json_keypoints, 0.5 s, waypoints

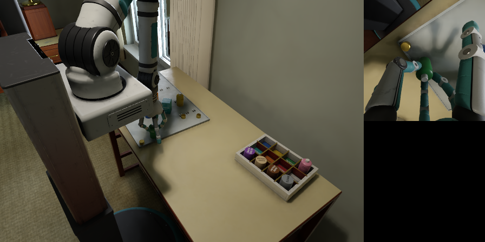R 294 140 69, 0 0 -100, 100 -2 0, 33, tips 0 -24 145, 105 -34 136, 14 20 145, -14 20 145, -105 -34 136. Base. Camera -123 -594 799, 48 60 -64, 78 -62 0
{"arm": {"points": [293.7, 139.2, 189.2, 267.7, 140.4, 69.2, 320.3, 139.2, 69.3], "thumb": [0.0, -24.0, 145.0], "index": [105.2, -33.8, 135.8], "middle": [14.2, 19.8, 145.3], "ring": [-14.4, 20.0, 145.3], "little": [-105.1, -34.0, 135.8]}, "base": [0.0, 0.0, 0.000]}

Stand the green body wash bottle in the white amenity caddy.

{"arm": {"points": [298.5, 134.0, 202.3, 279.3, 134.1, 82.3, 317.4, 133.6, 82.2], "thumb": [0.0, -14.2, 140.5], "index": [94.4, -31.0, 143.0], "middle": [9.3, 12.7, 142.3], "ring": [-9.5, 14.1, 142.4], "little": [-93.3, -30.2, 143.0]}, "base": [-0.1, 0.5, 0.000]}
